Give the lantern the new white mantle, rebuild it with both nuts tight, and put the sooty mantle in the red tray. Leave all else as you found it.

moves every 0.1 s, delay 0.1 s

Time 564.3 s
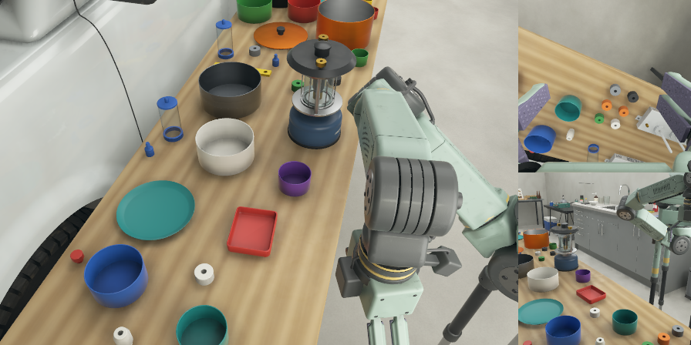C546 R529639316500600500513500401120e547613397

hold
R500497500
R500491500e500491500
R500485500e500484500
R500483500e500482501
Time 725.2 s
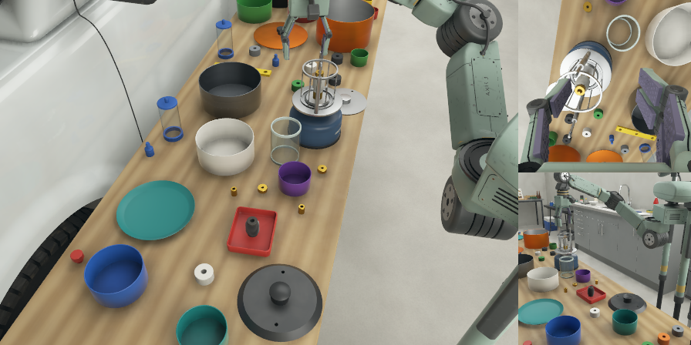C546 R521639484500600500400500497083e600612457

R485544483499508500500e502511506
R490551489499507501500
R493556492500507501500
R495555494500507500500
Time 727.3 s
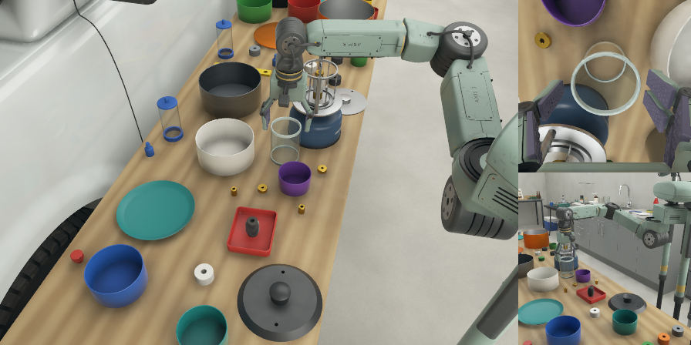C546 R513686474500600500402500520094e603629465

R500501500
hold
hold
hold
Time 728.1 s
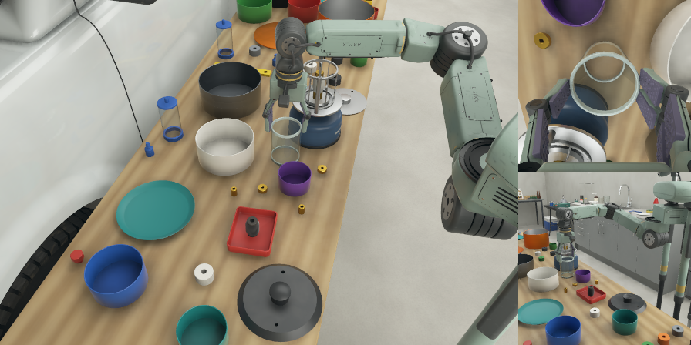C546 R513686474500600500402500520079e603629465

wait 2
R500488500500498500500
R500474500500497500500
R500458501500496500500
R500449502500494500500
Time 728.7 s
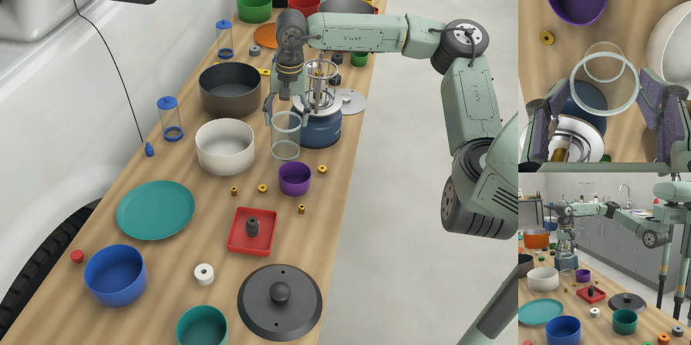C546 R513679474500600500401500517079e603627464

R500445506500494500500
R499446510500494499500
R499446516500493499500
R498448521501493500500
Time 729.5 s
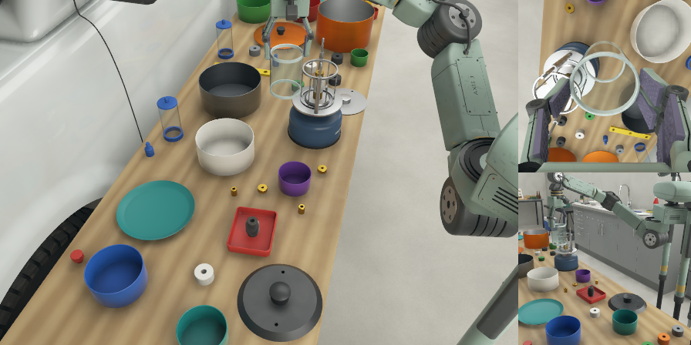C546 R512637488499600500400499499079e591613458

R507478535502493500500
R516488531501494500500
R530496519501494500500
R541498507501494500500
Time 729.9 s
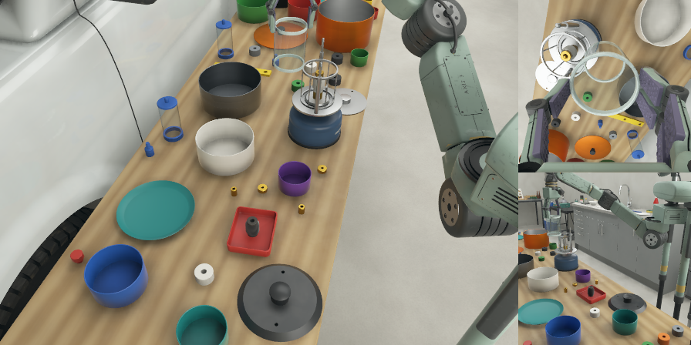C546 R516629501499600500401499489079e582610455

R544498499501494500500
R540499495500495500500
R527503496499497499500
R515506498498498498500e513500498
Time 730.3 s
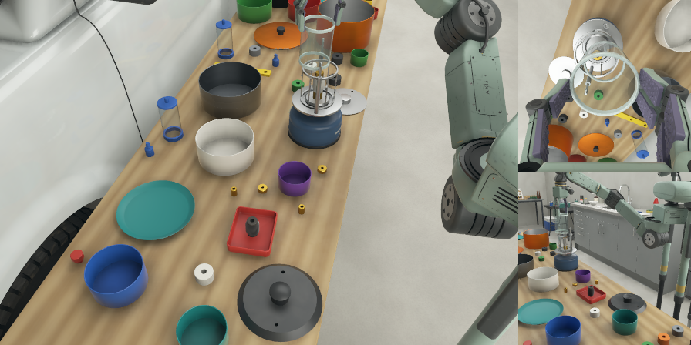C546 R533629501498600502402499481079e599610456

R505504499
hold
R500499500
hold
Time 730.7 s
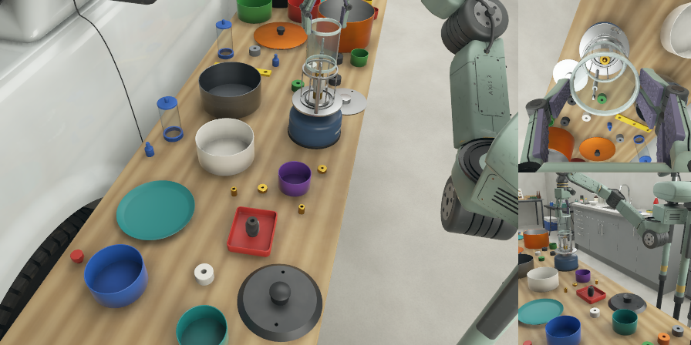C546 R535630501500600500402500480079e602610456

R500501500
R499502500
R499505501
R499515501
R500526500
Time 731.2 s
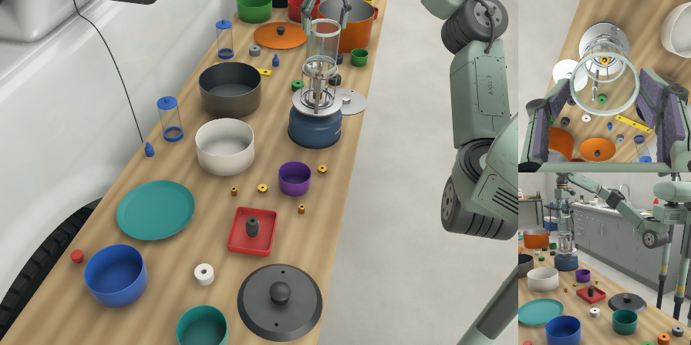C546 R535631501500600500402500480079e602610456

R501533500
R501535500
R500536500
R499536500
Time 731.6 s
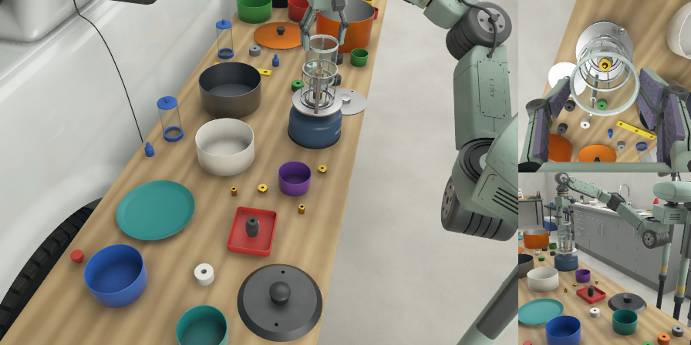C546 R535643501500600500402500480079e607616459

R500529500
R501522500
R500512500
R500506500
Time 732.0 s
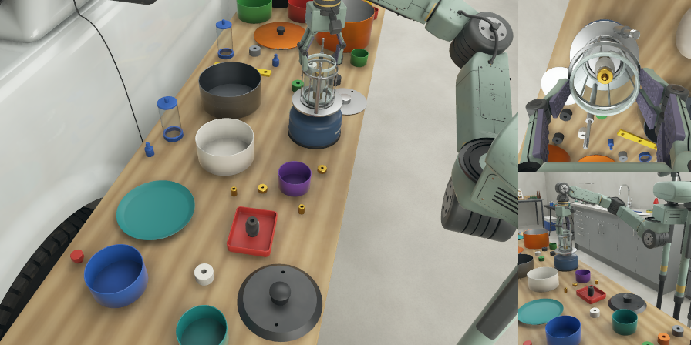C546 R535656501500600500402500480079e611622461

hold
R500500500
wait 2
R500501500500500500515
hold
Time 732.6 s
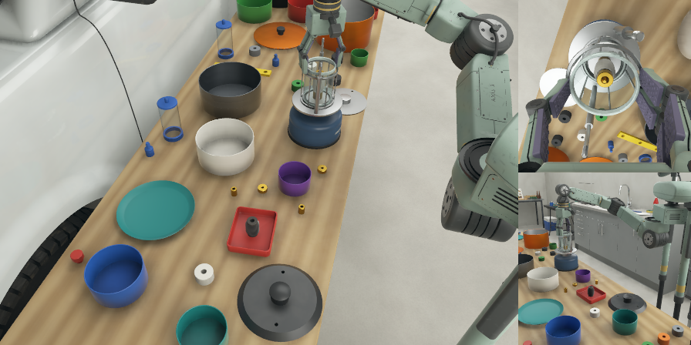C546 R535657501500600500402500480079e612623461

hold
hold
hold
hold
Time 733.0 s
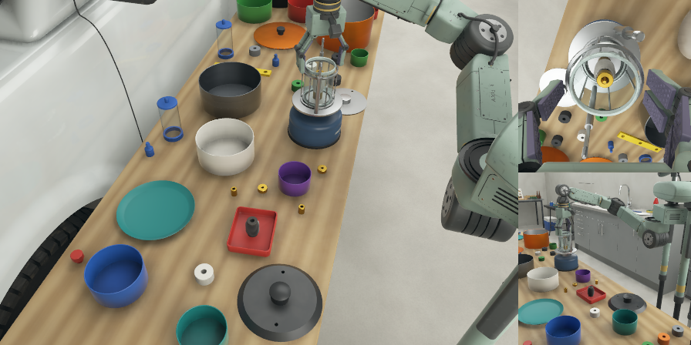C546 R535658501500600500402500480094e612623461

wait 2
R500494500
R500486500500500500460
R501474501500501500500
R504466504500503500500
R511463513500505500500
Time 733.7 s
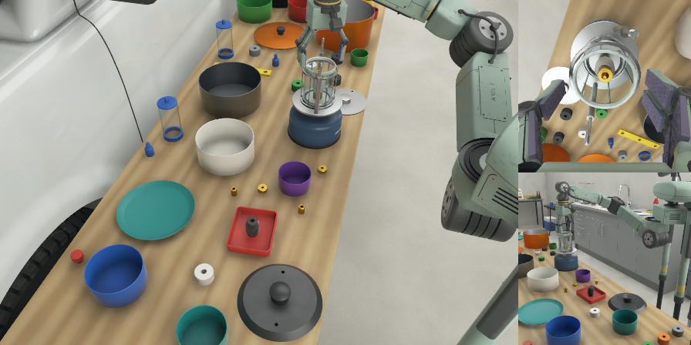C546 R535654501500600500402500480092e610620460

R518467522500506499500
R525478533500506499500
R529490539500506500500
R531500541500506500500
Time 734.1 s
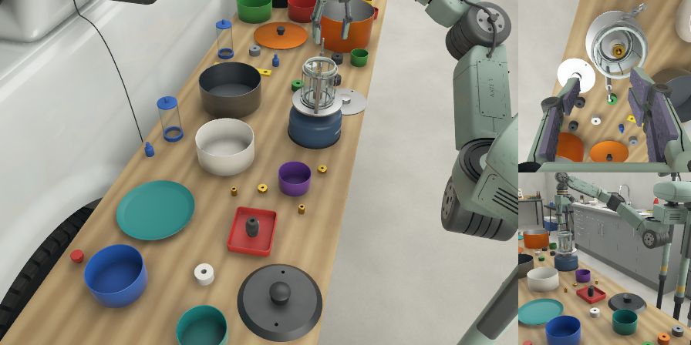C546 R540640508500600500401500487059e606615458

R530506538501506500500
R524517531501505499500
R518530523501505499500
R511543516500505499500
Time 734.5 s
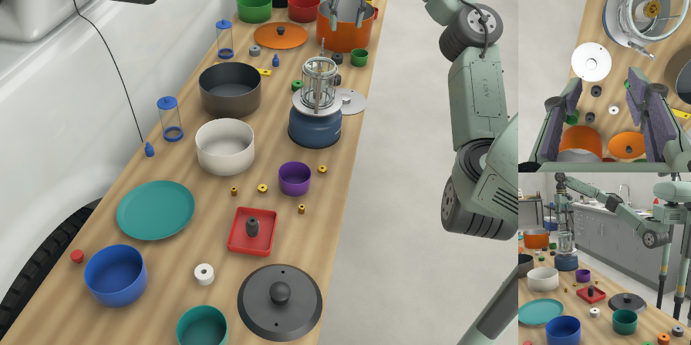C546 R553641525499600500400499496054e604617460

R508550512501506500500
R507554509501506500500
R508555509500506500500
R507553509500506500500
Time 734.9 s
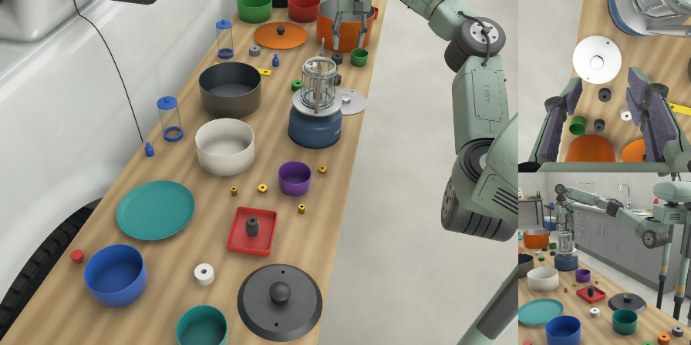C546 R557661530500600500400500504054e611626463

R507554509500506500500
R507554509500506500500
R507553509500506500500
R506549508501505501500
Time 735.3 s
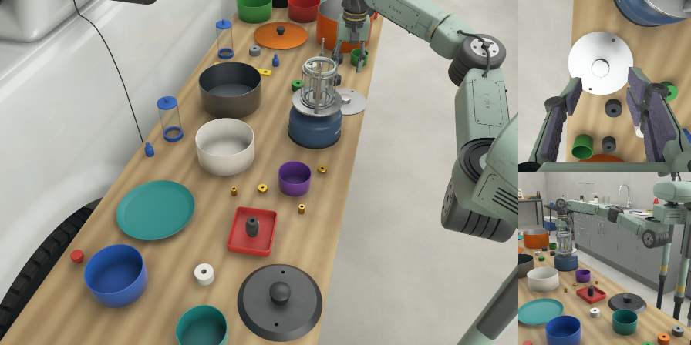C546 R560683534501600500401501513054e615637465

R505541507501504501500
R503530504500503500500
R502521502500502500500
R500511501500501500500
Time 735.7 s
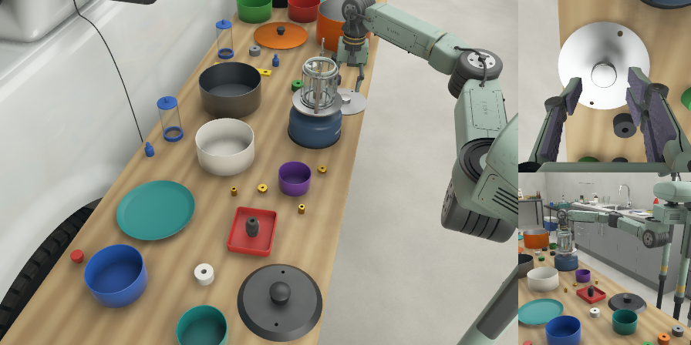C546 R562700537500600500402500519054e617646466

hold
hold
hold
R501508499
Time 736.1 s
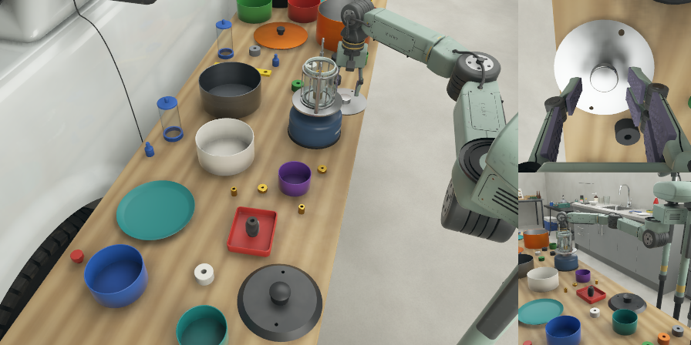C546 R562703537500600500402500520054e617647466

R501515499
R501516500
R500510500
R500504500
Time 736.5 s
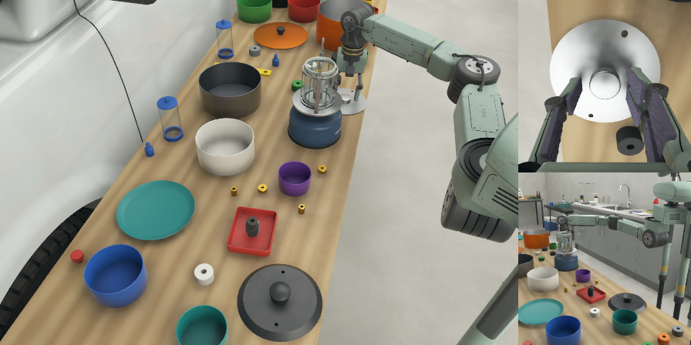C546 R563708537500600500402500520054e618649466

hold
hold
R500500500501500500479
hold
hold
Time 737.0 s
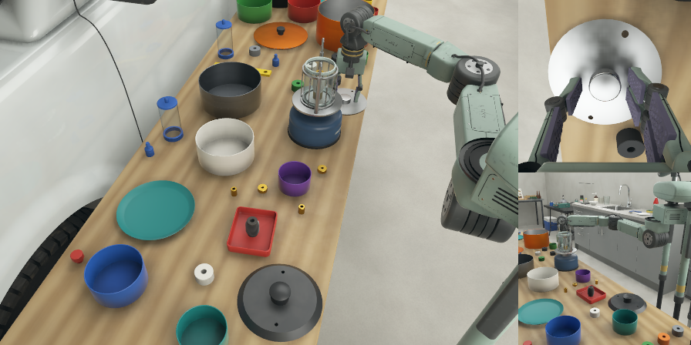C546 R562708537500600500402500520054e618650466

hold
hold
hold
hold
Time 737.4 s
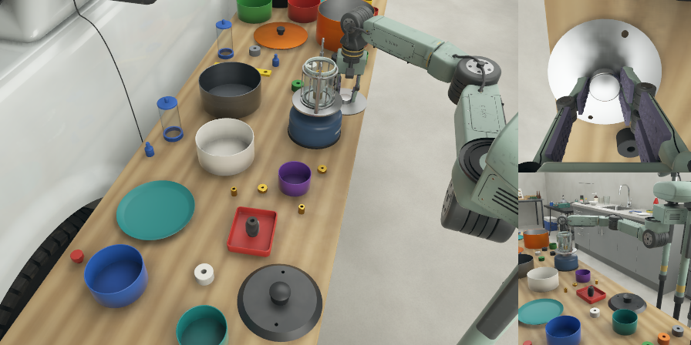C546 R563708537500600501402500520036e619650466

R500500500500500500495
hold
hold
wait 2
R500487500
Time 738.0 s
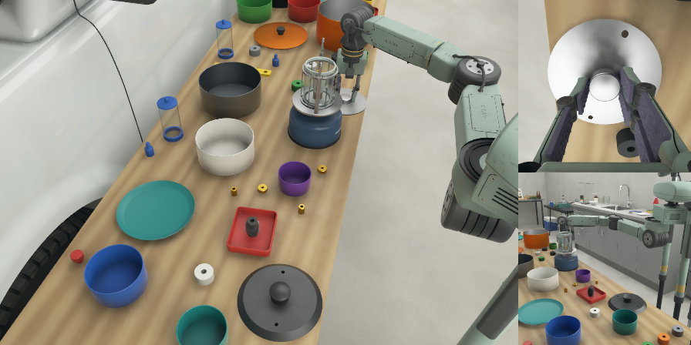C546 R563708537500600501402500520036e619650466

R500472500500499500500
R500454500500497500500
R499444499500496500500
R498438498500496500500
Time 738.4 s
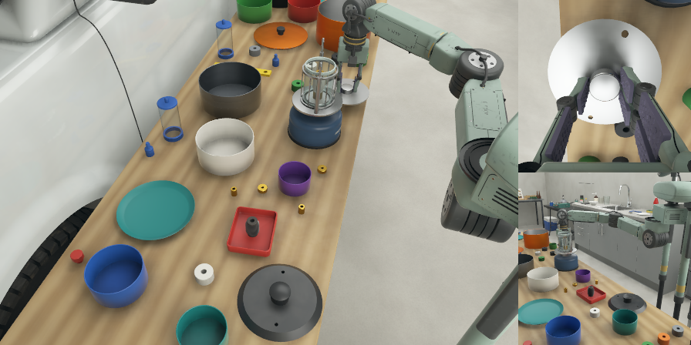C546 R563696537500600501402500517036e618645465

R497438497499496500500
R496442494499495500500
R493442492500494500500
R493442490501494499500
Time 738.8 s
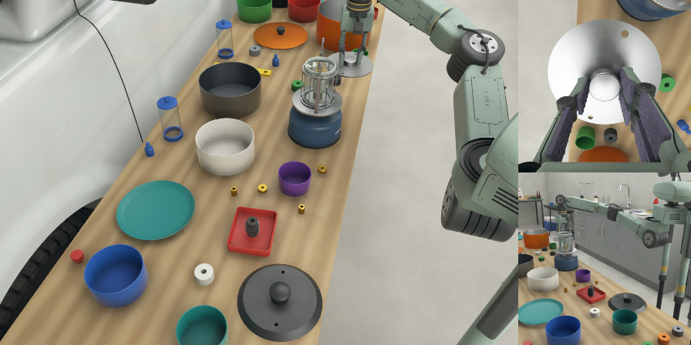C546 R561671535500600500401500511036e613633464

R492440489500494500500
R490444488500493500500
R488447485500493500500
R481459476500492500500
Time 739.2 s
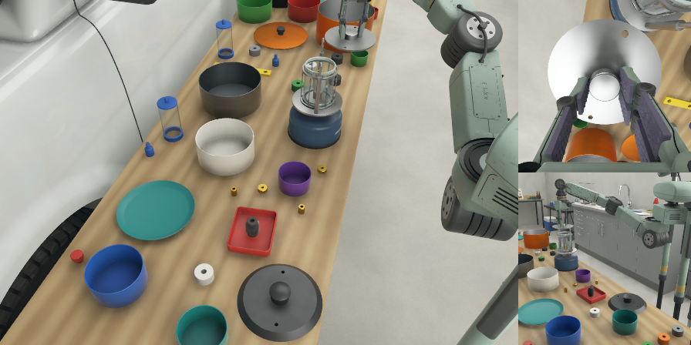C546 R558648530500600500400500501036e606622461

R475473467500492500500
R469487460500492499500
R467495456499492500500
R467499457499492500500
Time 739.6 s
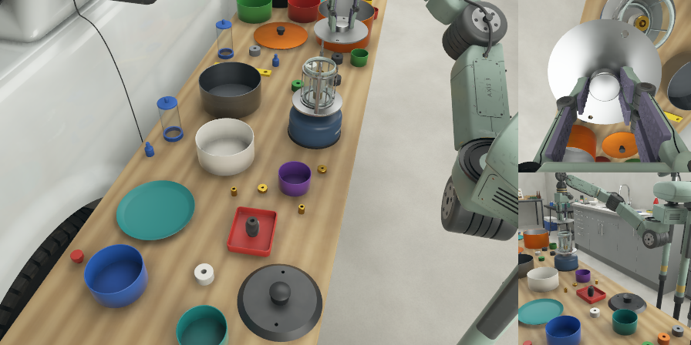C546 R549638519500600501400500492036e605615458

R471501461499493500500
R478502471499494500500
R485503480499496501500e501498499
R493502491
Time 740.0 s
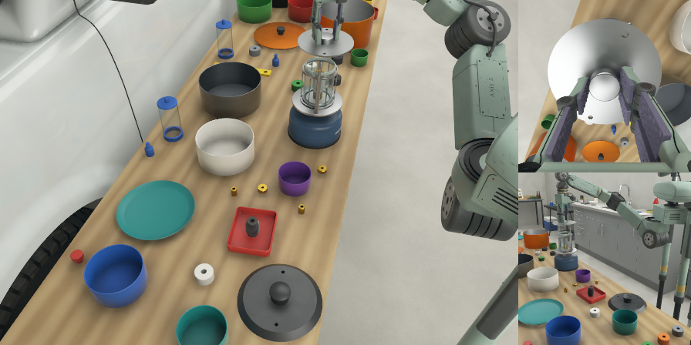C546 R536638502501600501402501480036e606614458

R498500497
hold
R500500500
hold
R500502501500499500500
R500504501
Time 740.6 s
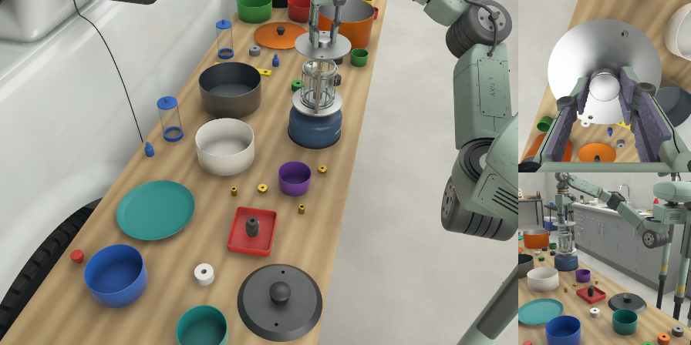C546 R535638500500600500402500480036e606614458

R500509501
R501511500
R501508500
R500503500
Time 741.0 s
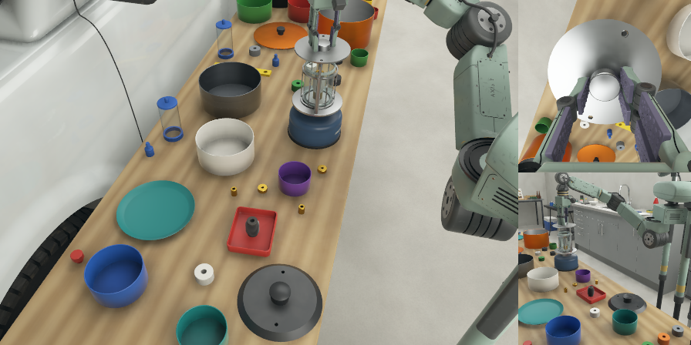C546 R535642501500600500402500479036e607615458

hold
hold
R500509500
R500519500
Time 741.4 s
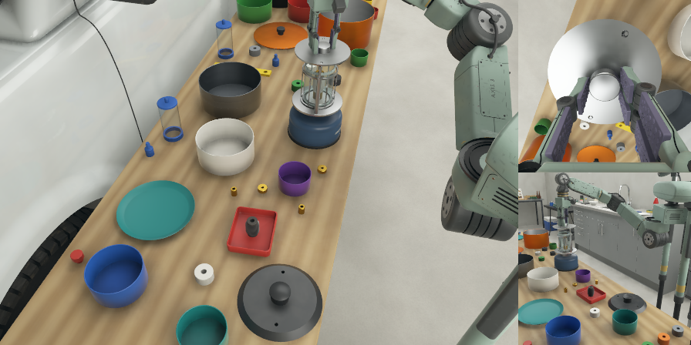C546 R535643501500600500402500479036e607616458

R500523500
R500518500
R500510500
R500505500500500500518
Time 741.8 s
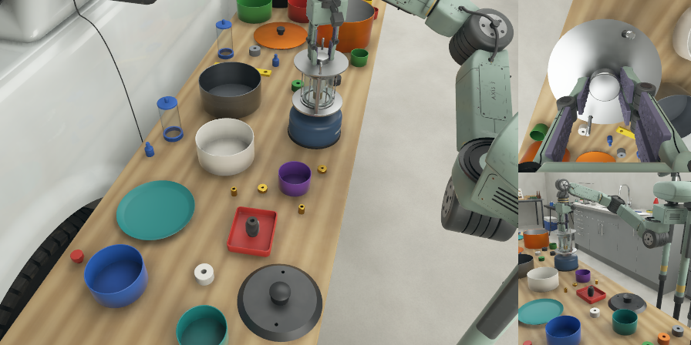C546 R535651501500600500402500479036e610619460

hold
hold
hold
hold
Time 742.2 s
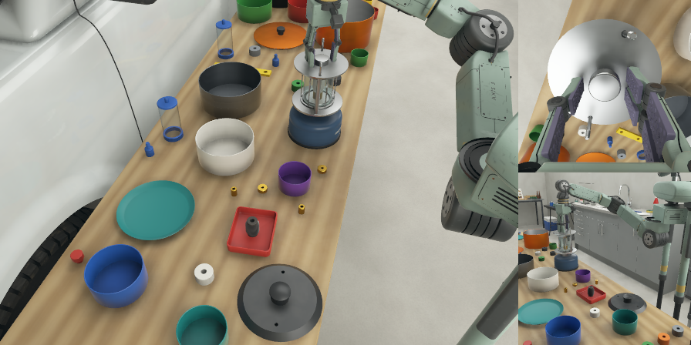C546 R535652501500600500402500479054e610620460

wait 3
R500492500
R500483499500500500475
R499476498
R496476495
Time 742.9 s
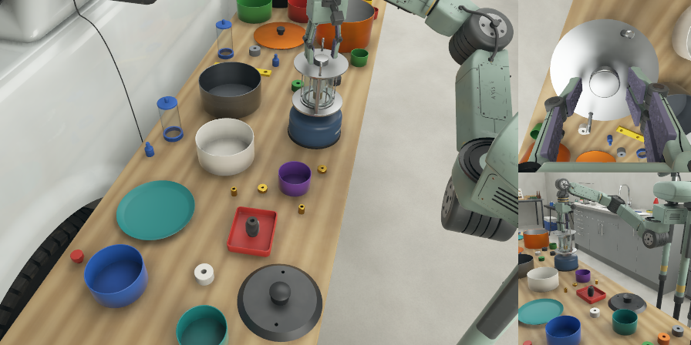C546 R535649501500600500402500479053e609618459

R485482484
R474490472
R465498463
R462504459
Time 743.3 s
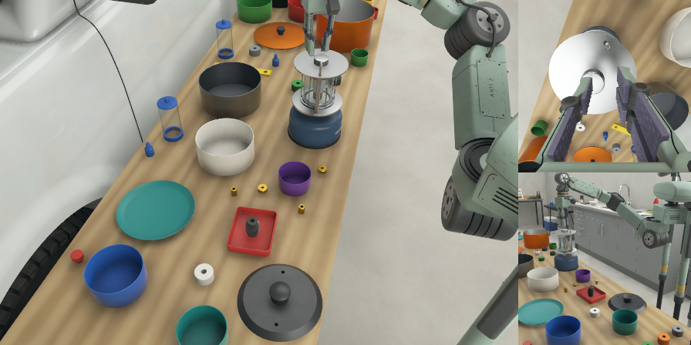C546 R530641495500600500402500479029e605615458

R462514459
R463523461e483502502
R466532464
R468536466
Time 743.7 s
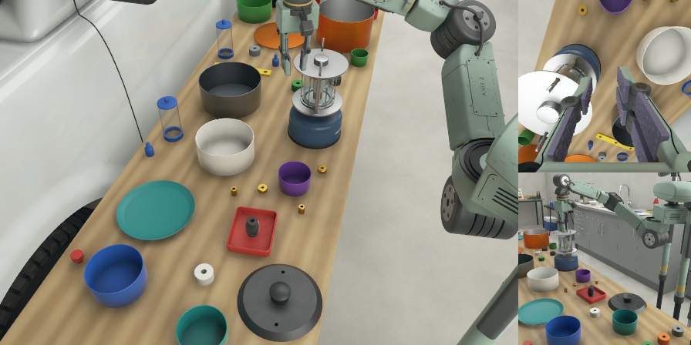C546 R514646478500600501402500479029e598614459

R469539466
R469538467
R470539467
R469540467
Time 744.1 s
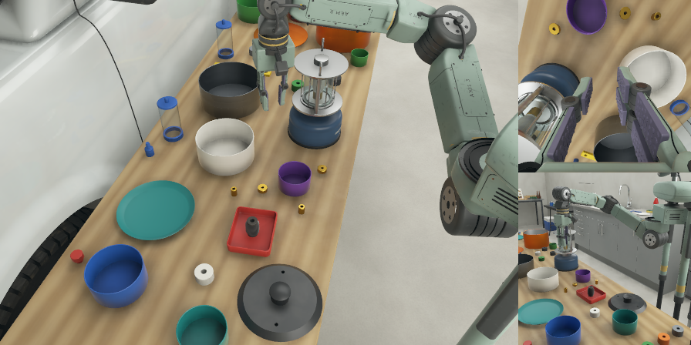C546 R502661464500600500402501479029e590618461

R470541469
R472542470
R474545472500501500500
R477546475
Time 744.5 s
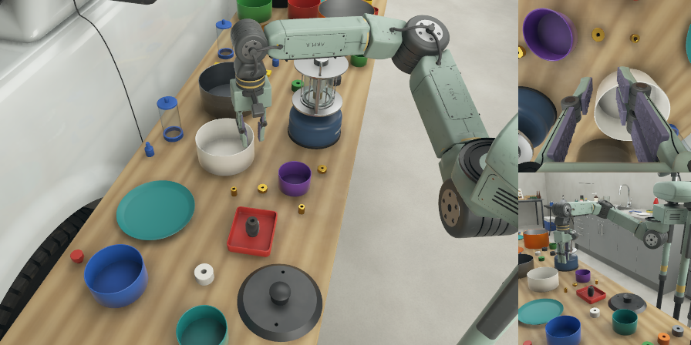C546 R489678451500600500402500479029e579624462

R479545477
R482540481
R487530486
R492521491
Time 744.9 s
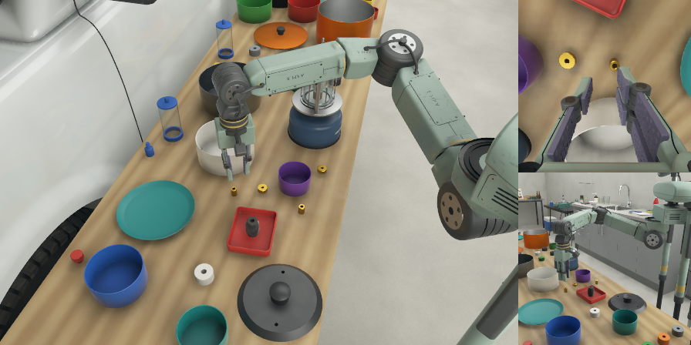C546 R481696442501600500402501480029e568632462

R496510496
R499503499
hold
hold
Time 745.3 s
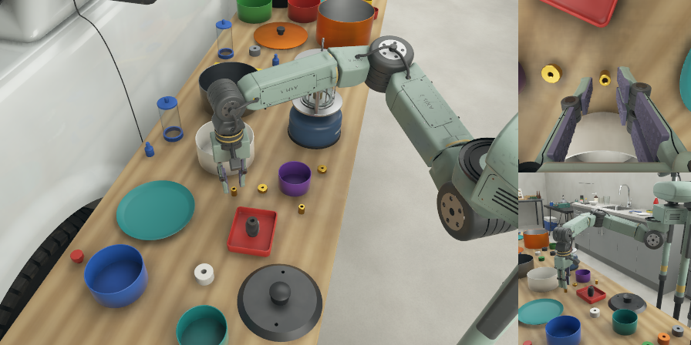C546 R479702439501600500402501480029e565635462

R500509500e502501501
R500518500499500501500
R500518500
R500511500
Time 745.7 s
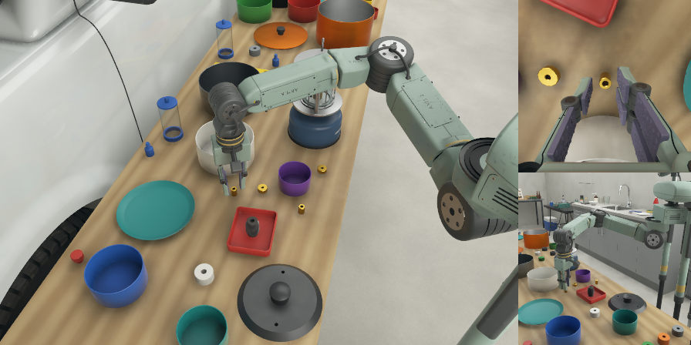C546 R479706439500600500402500480029e566636462

hold
R500501500
hold
R500500500500500500481
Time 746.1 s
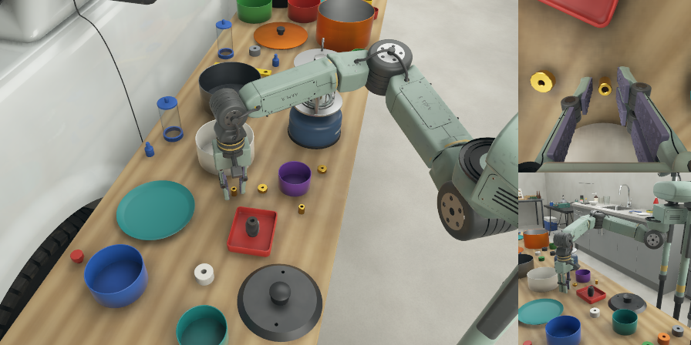C546 R479708439500600499402499480029e566637463

R500500500
R500501500
hold
hold
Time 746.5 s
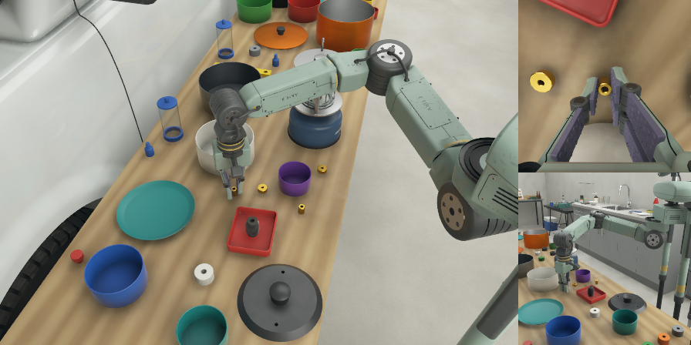C546 R479709439500600499402499480014e566637463

hold
R500500500500500500496
hold
hold
hold
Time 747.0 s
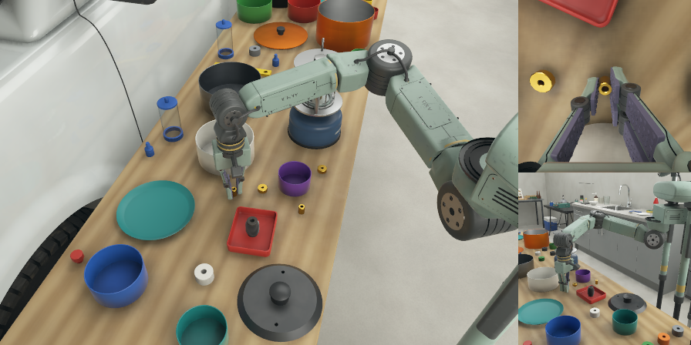C546 R479709439500600499402499480013e566637463

hold
R500488500
R502474502
R507460509
R513455517
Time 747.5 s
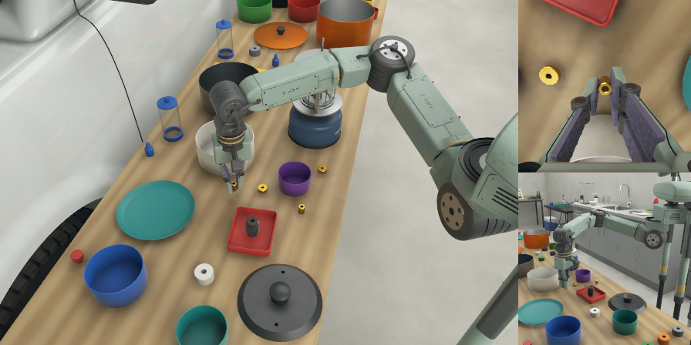C546 R479702440499600500402499480013e566635462

R517452522
R519451524
R521452527
R523456530
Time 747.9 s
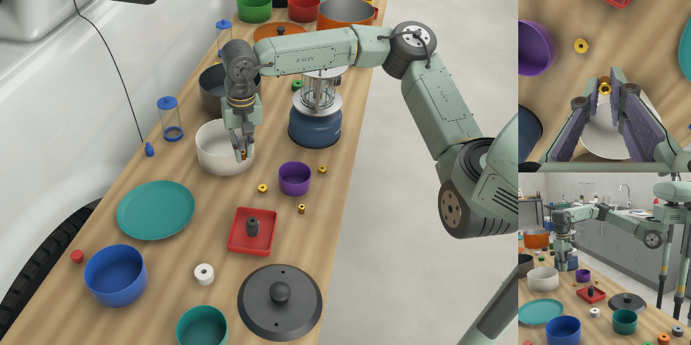C546 R485685447499600499402499480013e575627462

R526461534
R529465537
R530469539
R531470540
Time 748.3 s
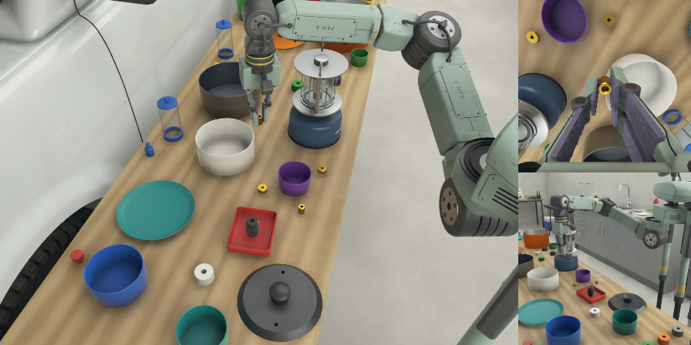C546 R497666463499600499402499480013e585621462

R531471540
R531471540
R530472539
R532473541501500499500
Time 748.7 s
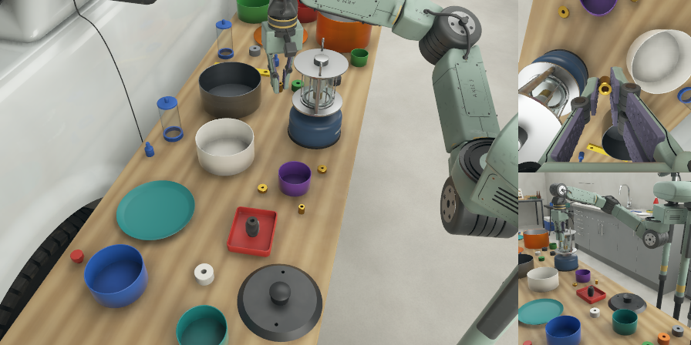C546 R509654479499600499402499480013e594618461

R533476542e511491495
R534479544
R534481544
R533483543
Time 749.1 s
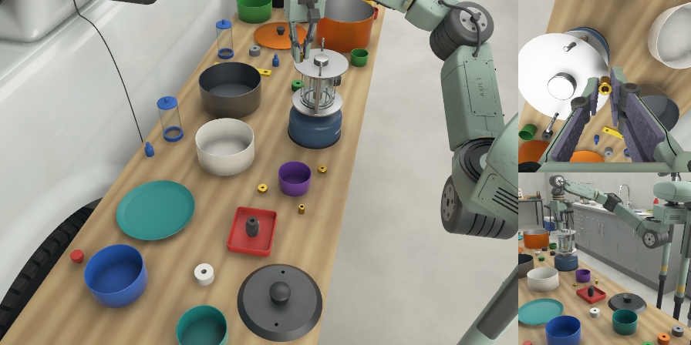C546 R523645497500600499402499480013e598615459

R531485540
R528489536
R521494528
R513498518
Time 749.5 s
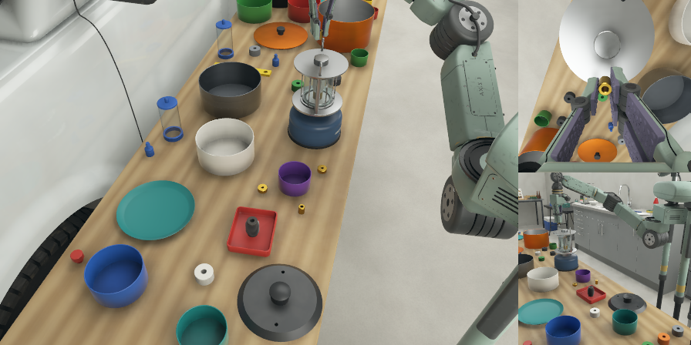C546 R535639512499600499402499480013e598615459

R506500509
R502501503
hold
hold
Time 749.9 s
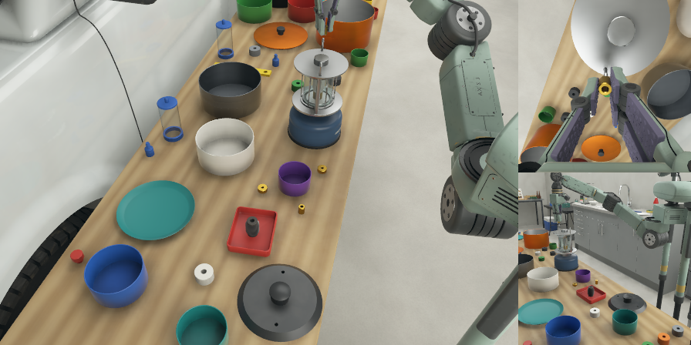C546 R538639516500600500402500480013e597615459

R499502500
R499504499
R499508499
R500510500
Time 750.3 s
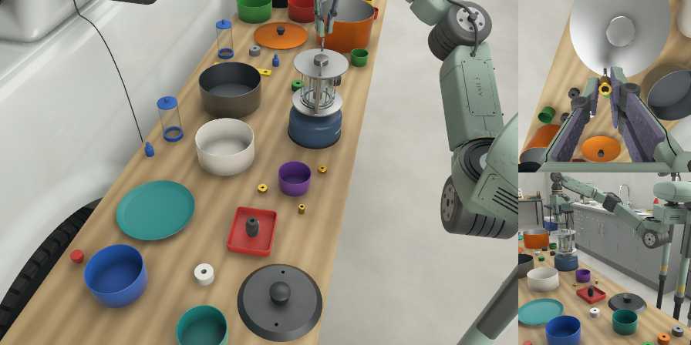C546 R537640516500600500402500480013e597615459

R500508500
hold
hold
hold
R500509500
